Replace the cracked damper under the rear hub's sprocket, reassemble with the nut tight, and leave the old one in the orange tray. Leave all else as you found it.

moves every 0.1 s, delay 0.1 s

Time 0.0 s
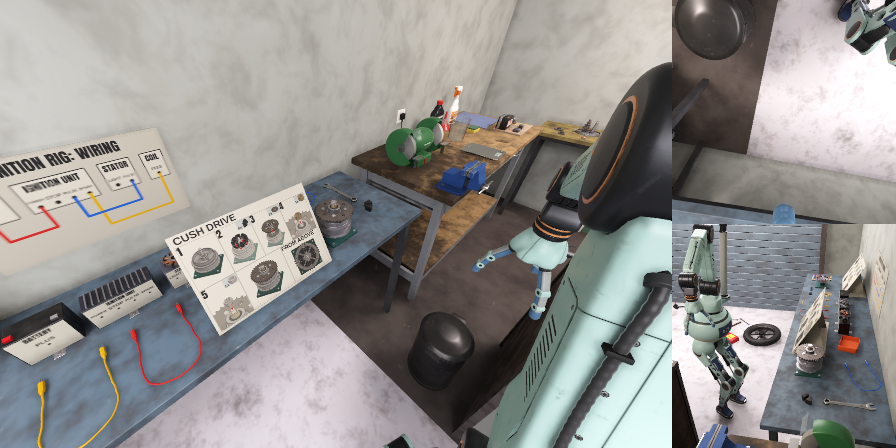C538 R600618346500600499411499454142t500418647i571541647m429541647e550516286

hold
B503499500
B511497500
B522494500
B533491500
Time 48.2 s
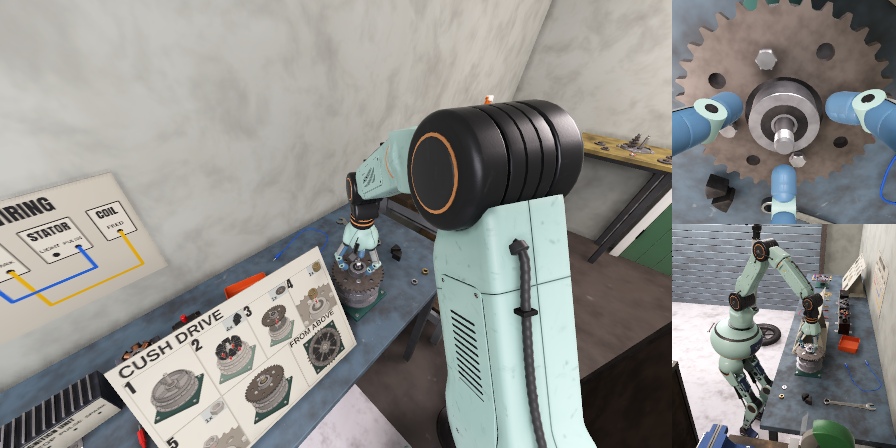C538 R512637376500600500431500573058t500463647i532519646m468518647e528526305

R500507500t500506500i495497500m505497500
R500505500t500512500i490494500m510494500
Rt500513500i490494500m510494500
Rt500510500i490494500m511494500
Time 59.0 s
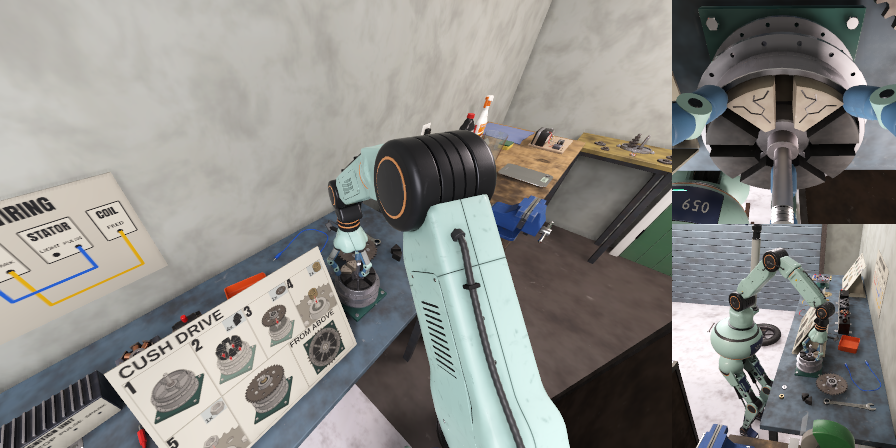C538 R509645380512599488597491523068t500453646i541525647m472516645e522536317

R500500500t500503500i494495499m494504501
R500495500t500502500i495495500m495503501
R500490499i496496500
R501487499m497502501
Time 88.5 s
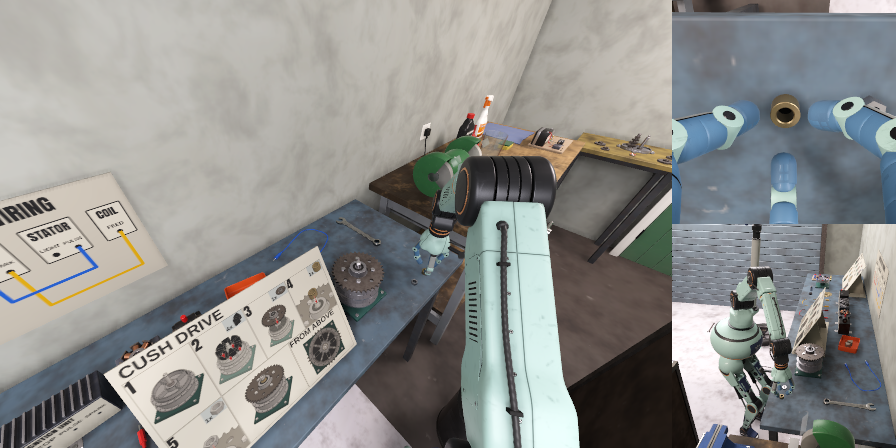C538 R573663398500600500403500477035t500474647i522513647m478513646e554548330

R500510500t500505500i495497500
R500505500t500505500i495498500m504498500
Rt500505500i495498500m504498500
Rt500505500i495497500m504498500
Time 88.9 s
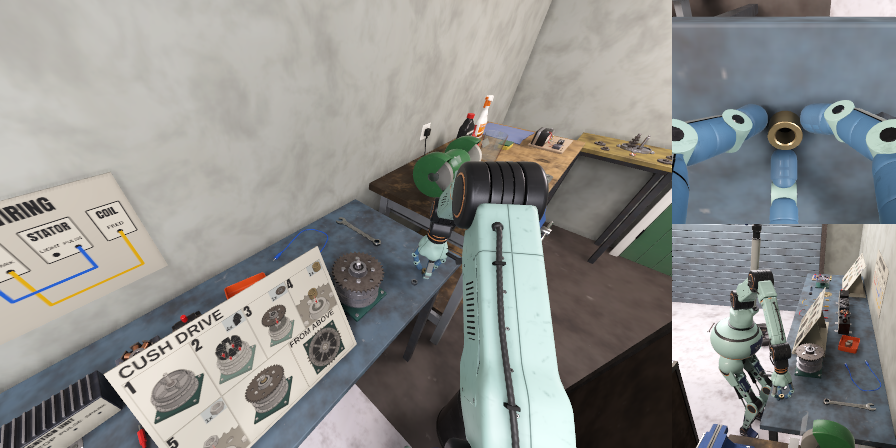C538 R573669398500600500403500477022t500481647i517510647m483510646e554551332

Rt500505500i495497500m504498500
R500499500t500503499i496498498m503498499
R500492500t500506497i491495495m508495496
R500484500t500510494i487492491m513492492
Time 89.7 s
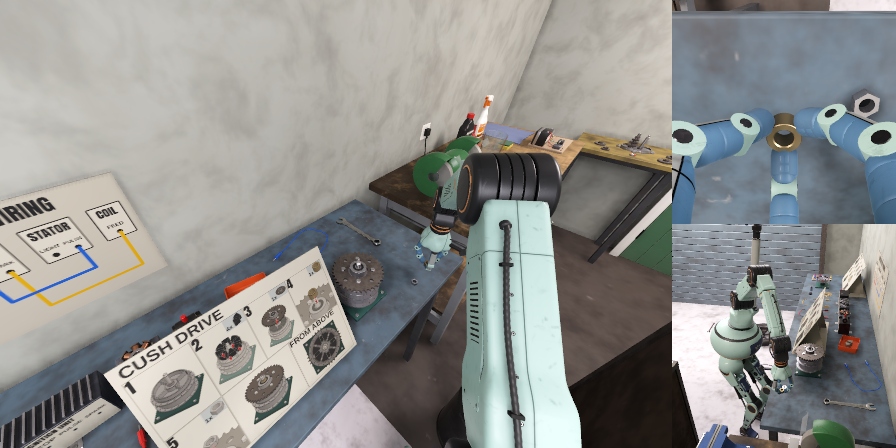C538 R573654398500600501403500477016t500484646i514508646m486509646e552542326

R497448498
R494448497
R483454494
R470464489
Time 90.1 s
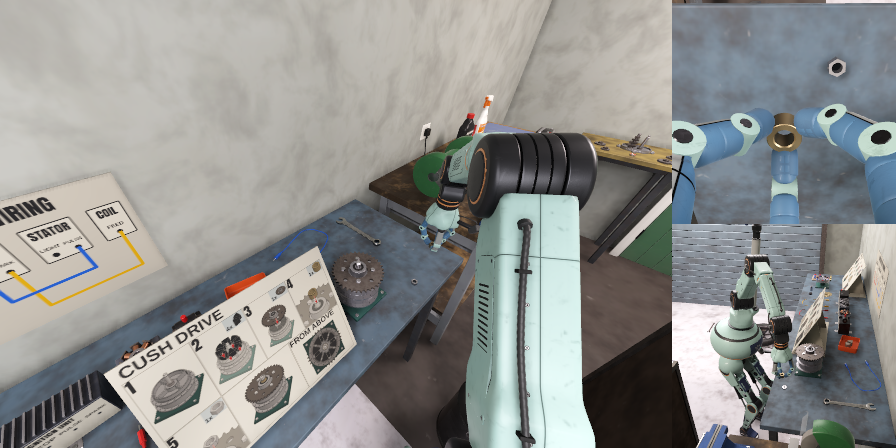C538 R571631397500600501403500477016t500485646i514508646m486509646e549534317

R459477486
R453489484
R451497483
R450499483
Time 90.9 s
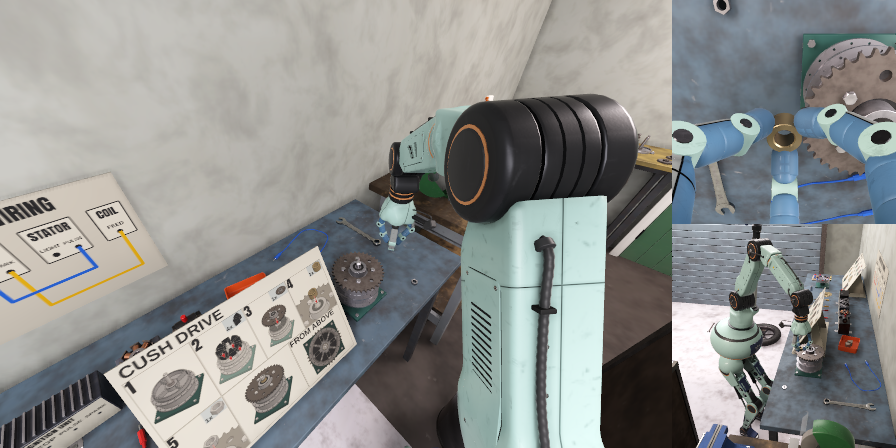C538 R530623383501600501403501477016t500485646i514508646m486509646e533523302

R458503486
R466505489
R479511493
R491515497
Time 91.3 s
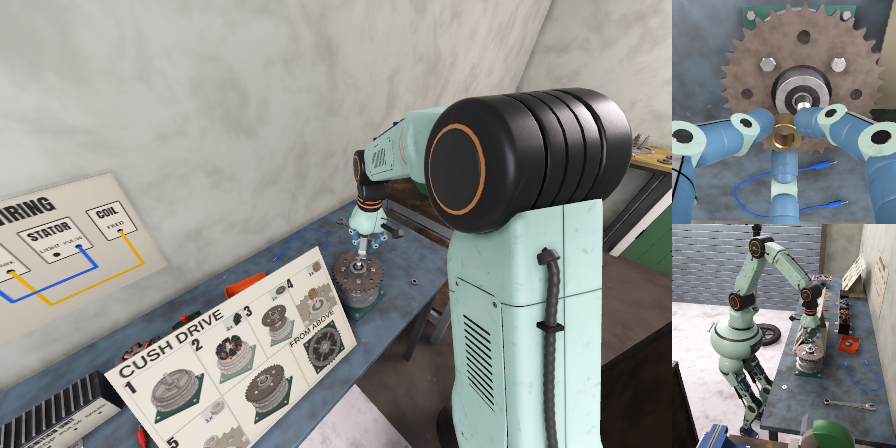C538 R513625377501600501403501477016t500484646i514508646m486509646e529523300

R498510499
hold
hold
hold
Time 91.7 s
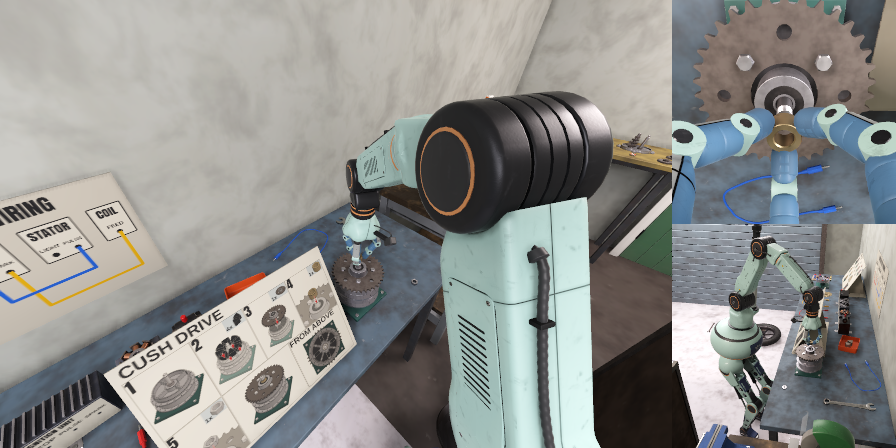C538 R512628376500600500403501477016t500484646i514508646m486509646e528523301

R501504500
R501508500
R501511500
R500512500
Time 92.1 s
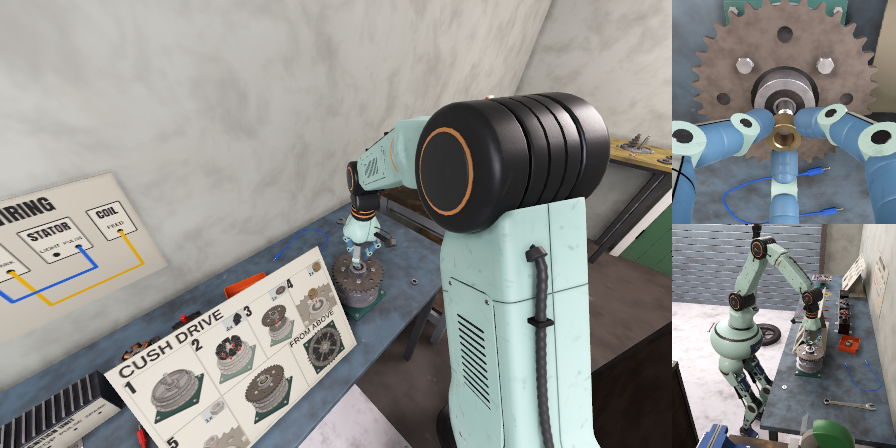C538 R512630376500600500403500477016t500484646i514508646m486509646e528524302

R500513500
R500512500t500508496i489495494m509493494
R500507500t500506497i491496496m507494496
hold
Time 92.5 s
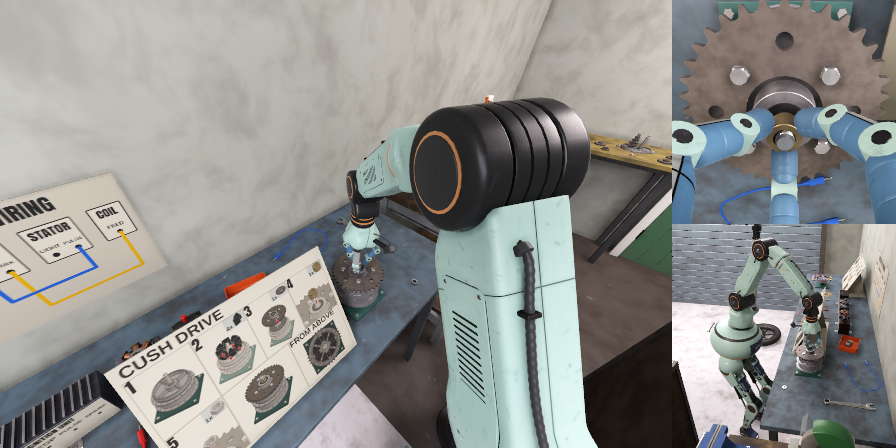C538 R512636376500600500403500477016t500484646i514508646m485508646e528525304

Rm508494496
Rt500507497
Rt500505498i493497497m506496497
Rt500502499i498499499m502499499
Rt500499500i501500500m499500500
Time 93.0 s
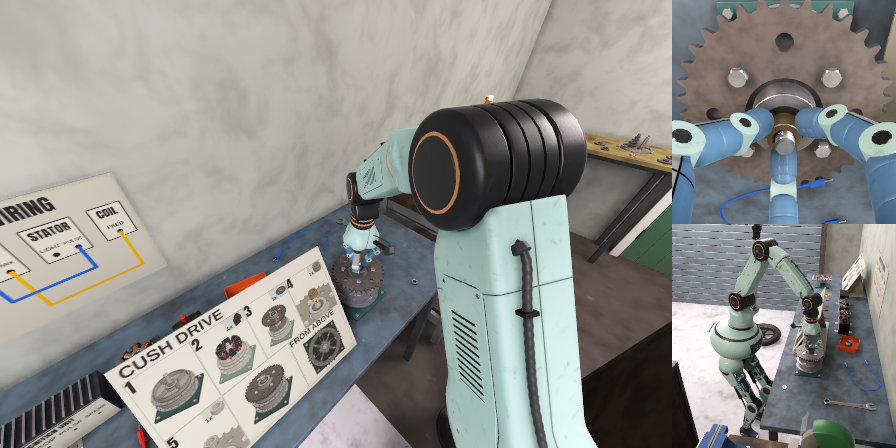C538 R512636376500600500403500477017t500484646i514509647m485509646e528525304

Rt500497500i503501500m497501500
Rt500495500i504502500m496502500
Rt500493500i506504500m494504500
Ri505503500m497502500
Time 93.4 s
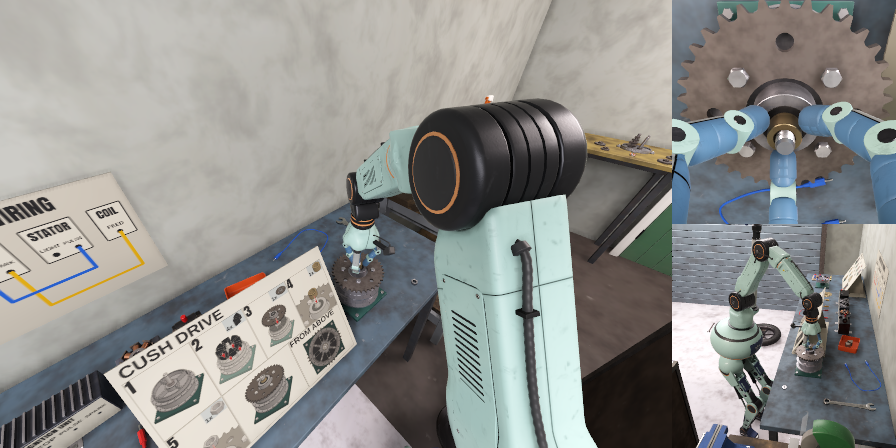C538 R512636376500600500403500477027t500478646i518511647m480511646e528525304

hold
R500499500i501500500
R500493500m500500501
R501486500
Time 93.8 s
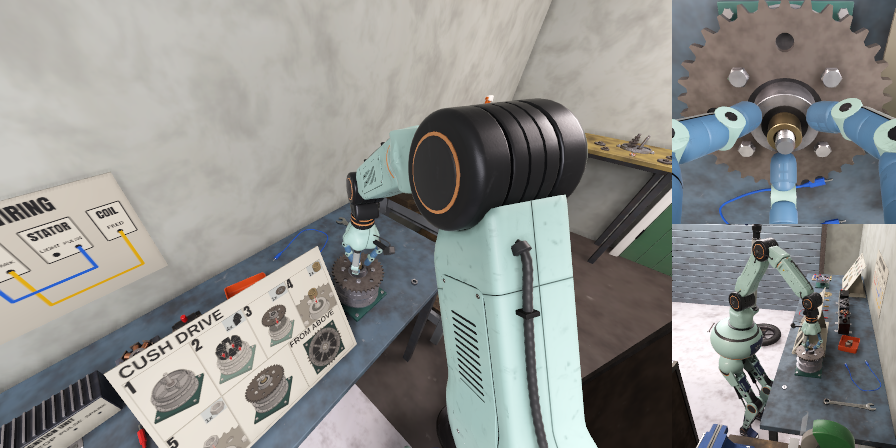C538 R512635376500600500403500477033t500475646i521512647m479512646e528525304

R502479500500502500500
R504475501500504500500
R514481503500505500500
R526490506500505500500
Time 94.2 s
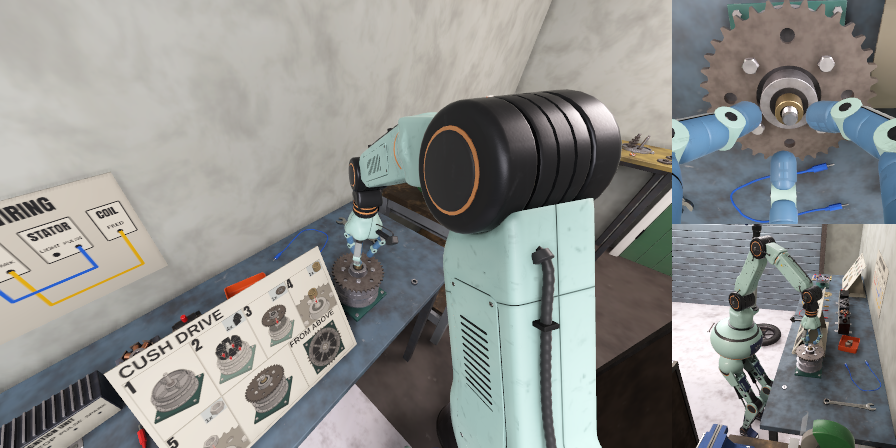C538 R515625377500600501402500482033t500475646i521512647m479512647e530522300

R538496509500505500500
R546499510500506500500
R549500510500507500500
R549501511500507500500
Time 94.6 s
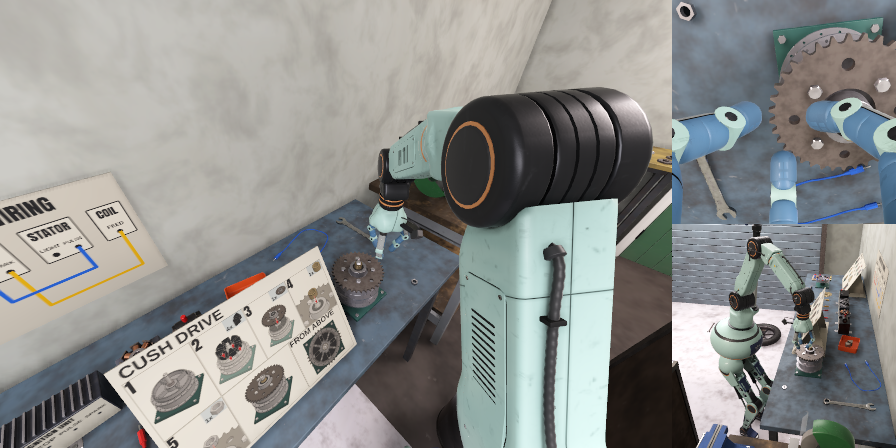C538 R534624381500600500400500491033t500475646i521512647m479512647e535523302

R549503511500507499500
R548507511500507499500
R543518510500508500500
R535531508500509500500
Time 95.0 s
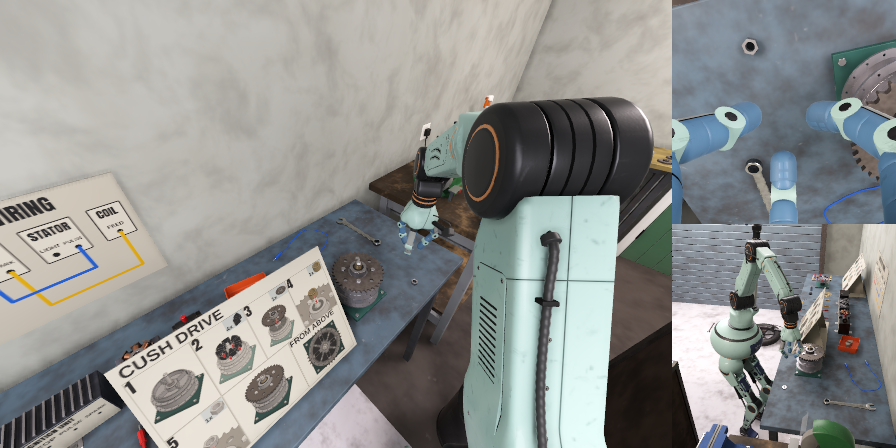C538 R553627385499600500400499500033t500475646i521512647m479512647e541525306

R521541505500509499500
R510547503500508499500
R503546501500507499500
R501541500501506499500
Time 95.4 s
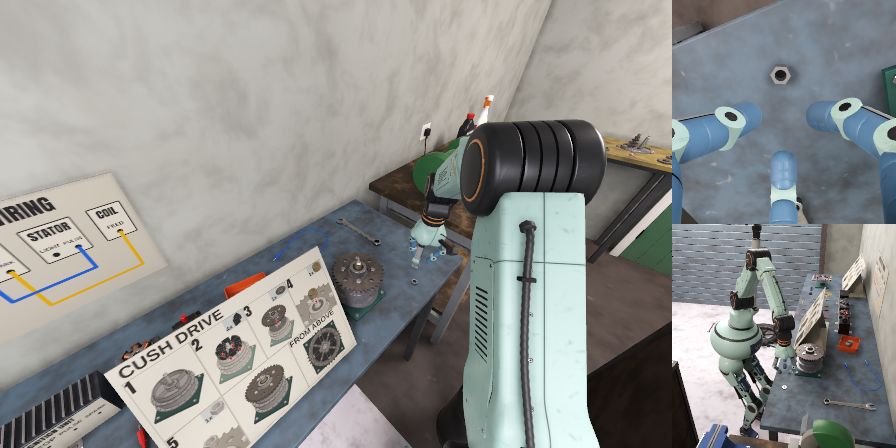C538 R561648387500600499401500515033t500475646i521512647m479512647e546534318

R500532499501504500500
R499521499500502500500
R499510500500501500500
hold
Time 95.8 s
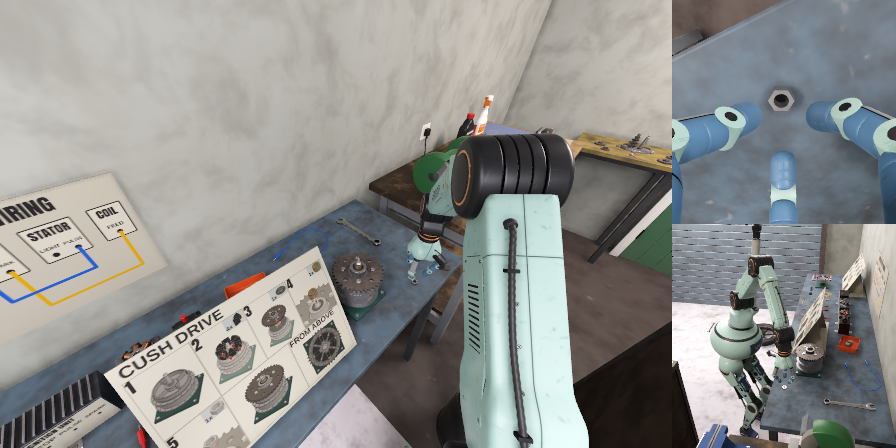C538 R561658387500600500402500519033t500475646i521512647m479512647e546538322

hold
hold
R501509500
R502518500
R502521501
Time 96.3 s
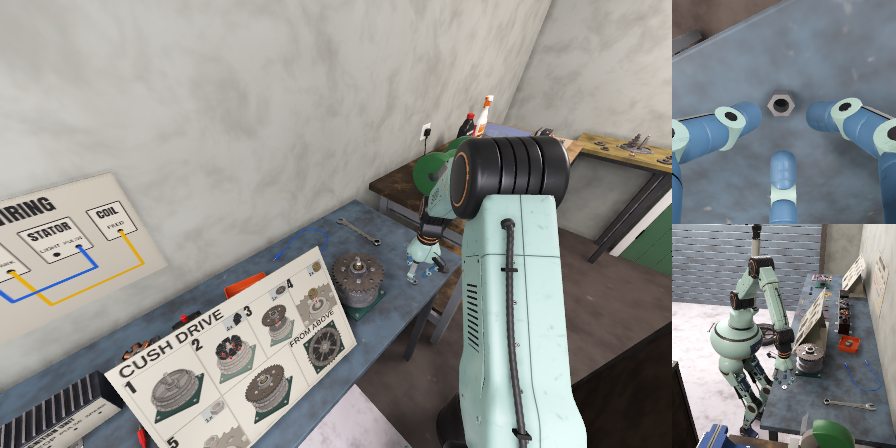C538 R561662387500600500402500519033t500475646i521512647m479512647e547540324

R501521500t500505500i496498500m505497500
R500516500
R500511500t500505500i496498500m505497500
R500505500t500505500i496497500m506497499
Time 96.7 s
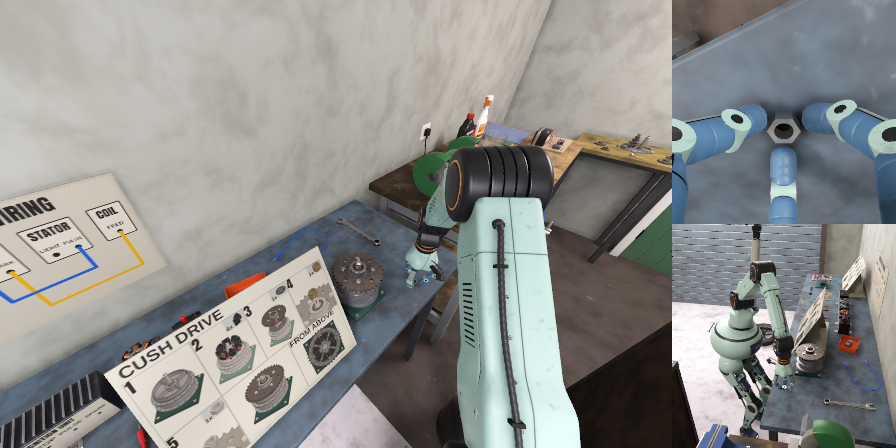C538 R561669387500600500402500519023t500480646i518510647m484509647e548543327

Rt500505500i496498500
Rt500505500i496498500m505498500
Rt500505500i496497500m504498500
Rt500502499i497498498m503498498
R500497500t500506497i492495495m508495495
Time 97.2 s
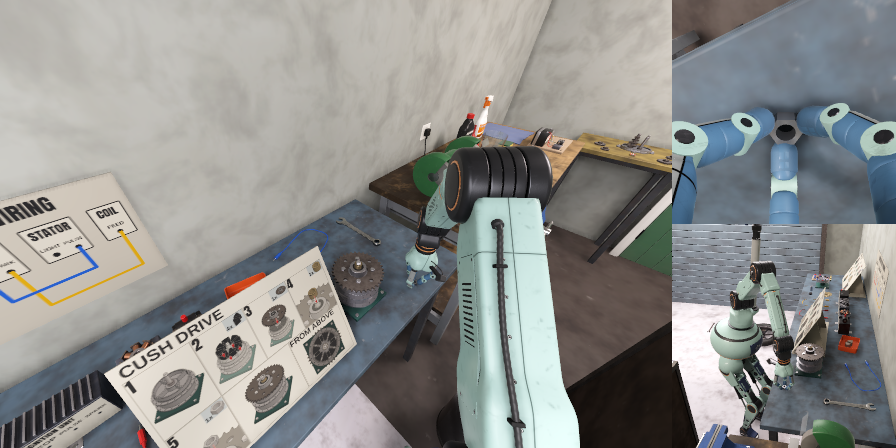C538 R561669387500600500402500519016t500485647i515509647m487508647e548543327

R500491500500499500500t500509494i487492492m513492491
R500481500501494500500t500510495i487492493m513492492
R500473500501488500500t500510495
R500462499500482500500
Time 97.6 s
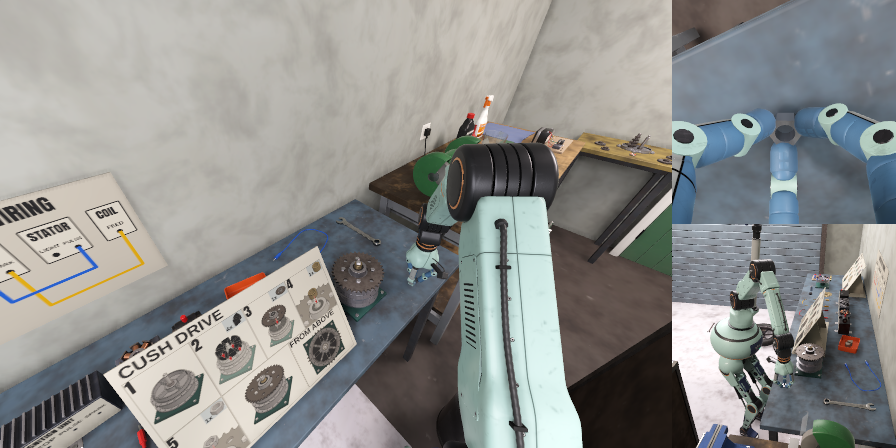C538 R561663387500600501401500512014t500485646i514508646m488507646e547539323

R500452500499477499500
R500447500499474499500i487493493
R497446499500472500500
R489448497500468500500
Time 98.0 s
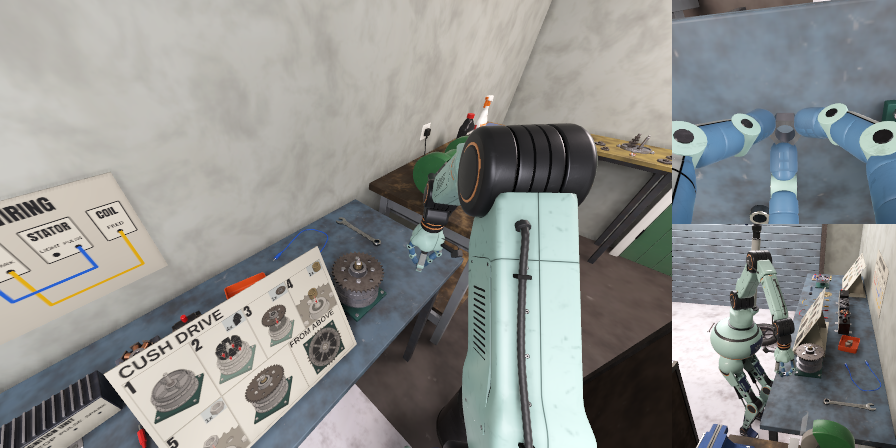C538 R561642387500600500403500477013t500485646i514508646m488507646e545530313

R478454495500466500500
R464468492499466500500
R453482490499467500500
R448492489500469500500
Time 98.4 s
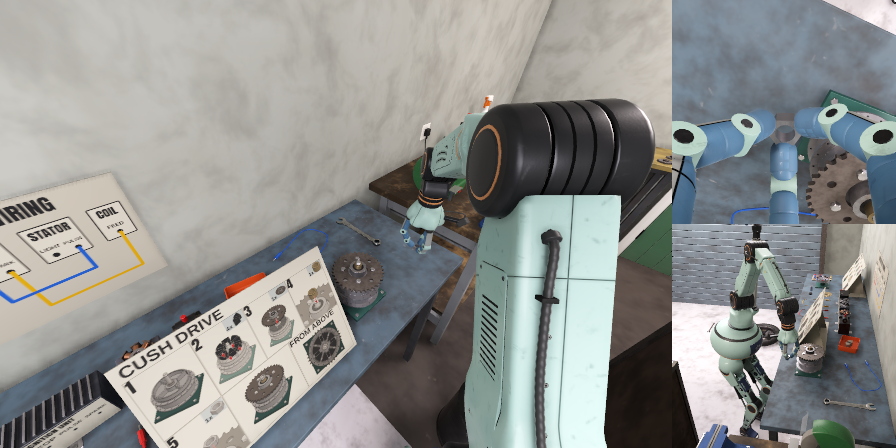C538 R549624384500600501427500432013t500485646i514508646m488507646e539524304

R447498489500472500500
R447501489500473500500
R448501489500474500500
R455503490499477501500
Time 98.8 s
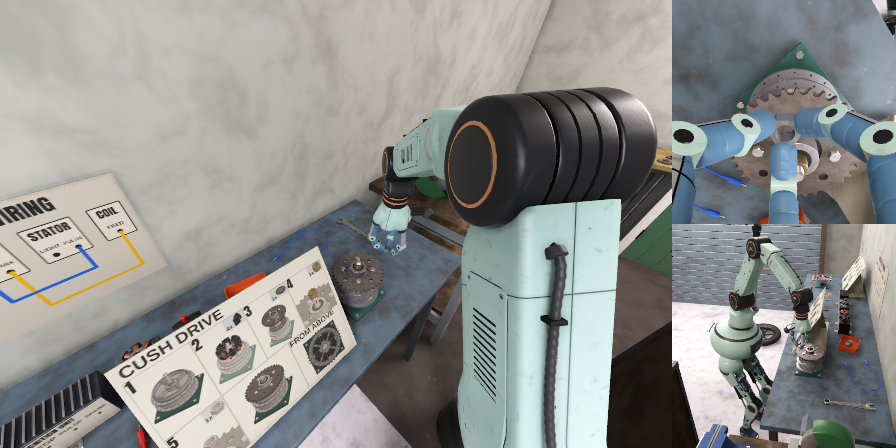C538 R526623379501600501463501407013t500485646i514508646m488507646e532522300

R464506492499479501500
R479512496500483500500
R491515499500488500500
R497510500500494501500
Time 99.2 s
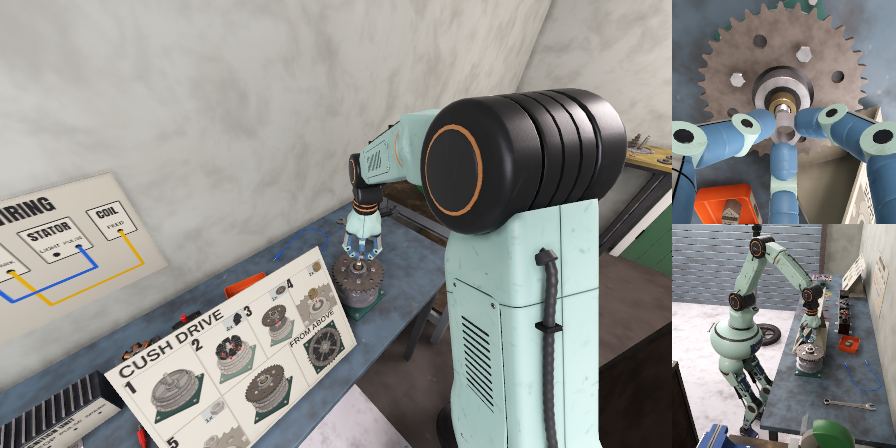C538 R512627376501600500492500400013t500485646i514508646m488507646e529523301

hold
R501500500
hold
R500501500
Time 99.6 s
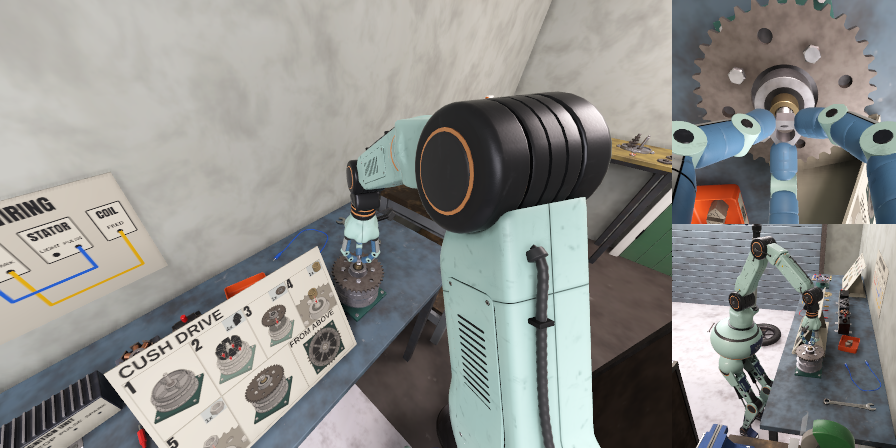C538 R512629376500600500495500400013t500485646i514508646m488507646e528523301

R499503500
R498506500
R499506500
R500505500500504500500
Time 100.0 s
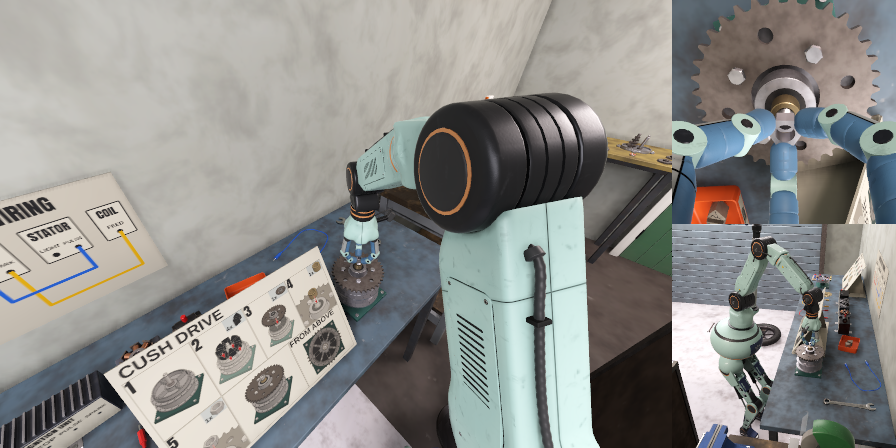C538 R511630376500600500495500400013t500485646i514508646m488507646e528524302

R500503500500523500500
R500502501500543500500
R500502501500552501500
R501501501500555501500
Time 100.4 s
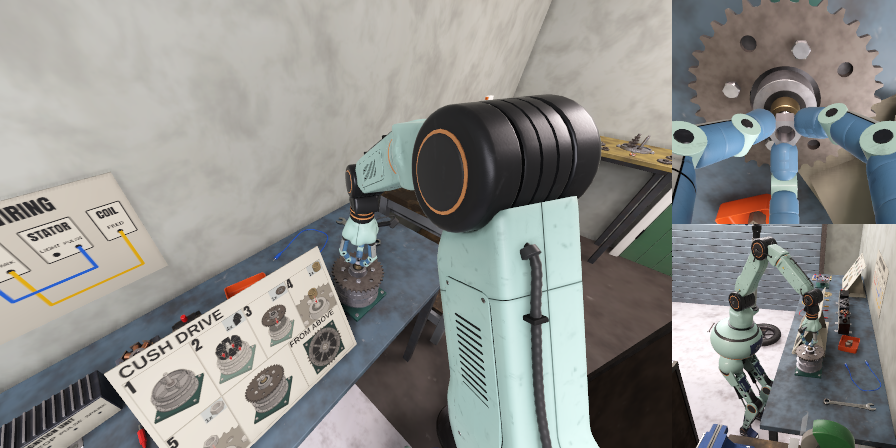C538 R512631376500600501453501412013t500485646i514508646m488507646e528524303

R501502501500556501500i487494494m511493494
R501502501499555501500
R501501501499554501500
R501502501500555500500
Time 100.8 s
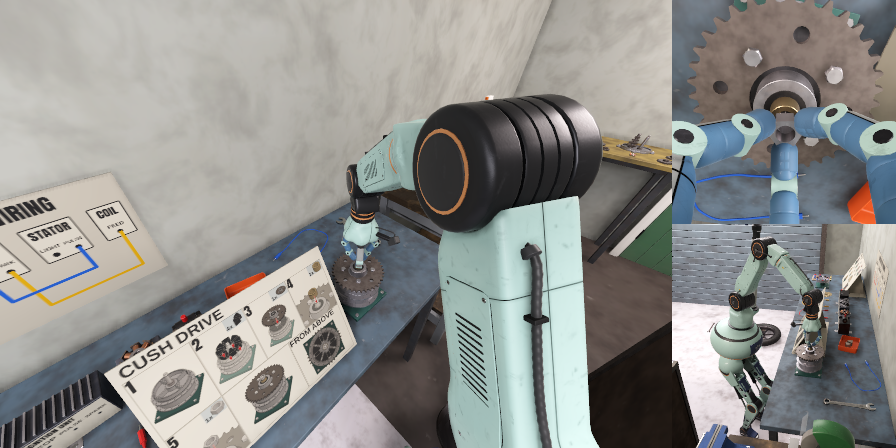C538 R512631377500600500403500476013t500485646i514508646m488507646e528524303

R501502500500555500500
R501502500500554501500
R501502500500554501500
R501502500499556501500
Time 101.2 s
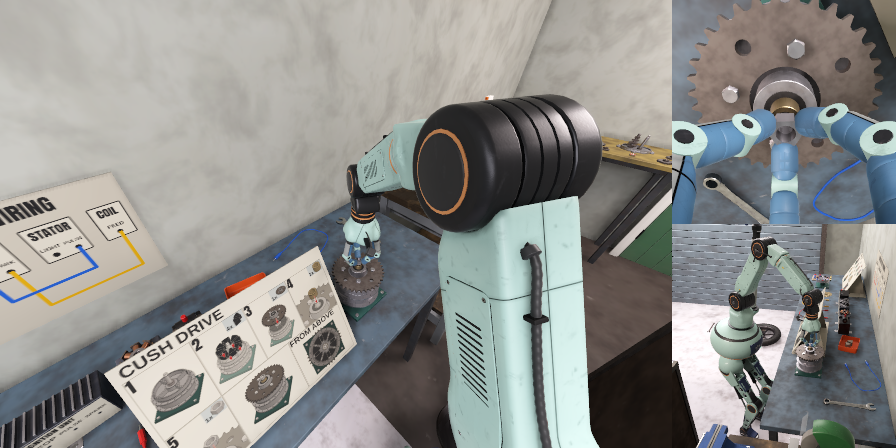C538 R512631376500600501417500556013t500486646i514508646m488507646e528524302

R501502500499554501500
R501502500500554501500
R500502500500555500500
R500501500500554500500
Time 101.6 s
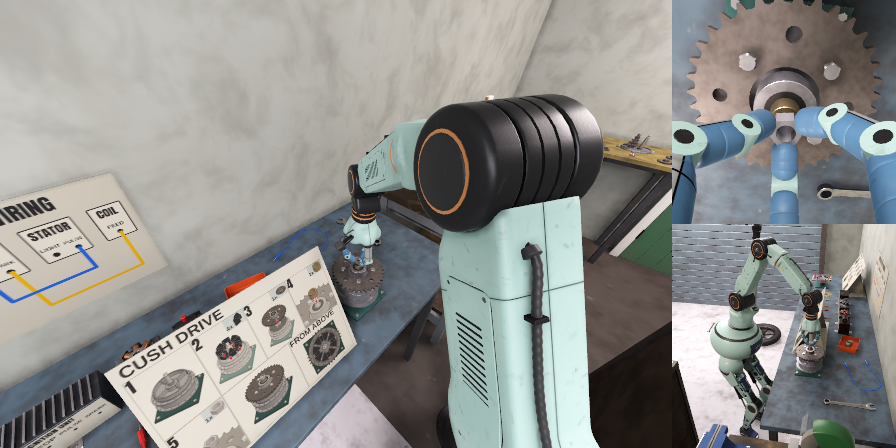C538 R512631376500600501484499599013t500486646i514508646m488507646e528524303

R500502500500556501500
R500502500500555501500
R500501500500555501500
R500502500500555501500
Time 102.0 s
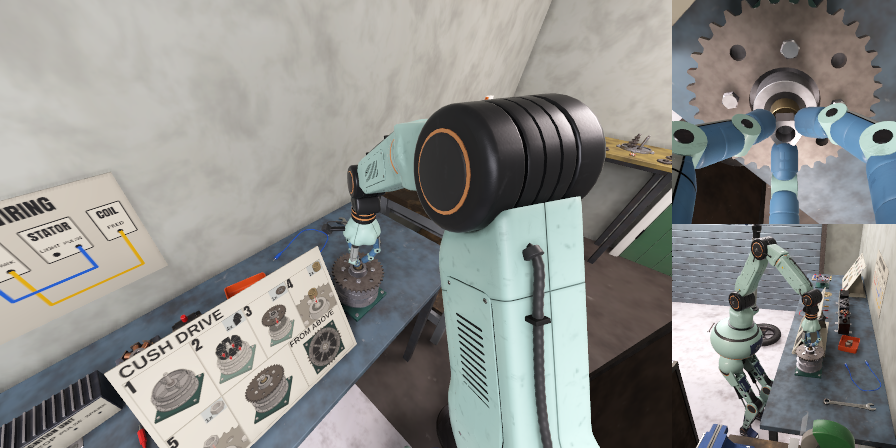C538 R512631376500600501563500578013t500485646i514508646m488507646e528524302

R500502500499555501500i486494493m511492493
R500502500499555500500
R500502500500555500500
R499501500500554500500
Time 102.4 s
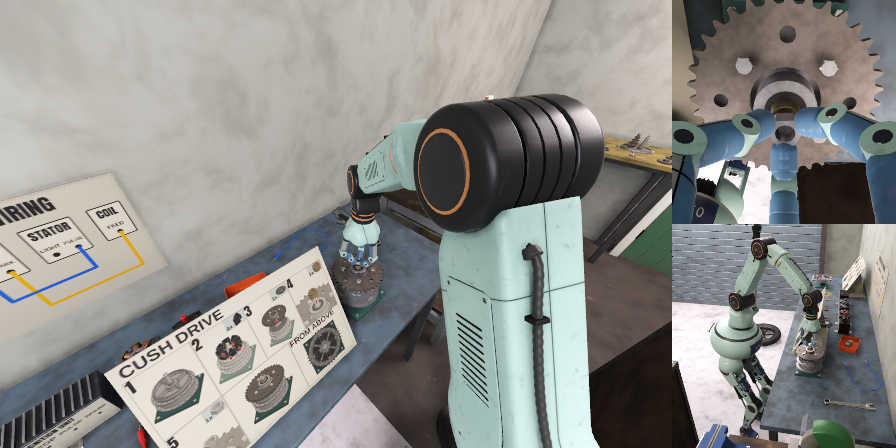C538 R512631376500600500600500505013t500485646i514508646m488507645e528524302

R500501500500555501500
R500502500500554501500
R499502501500555501500
R499501501499551500500
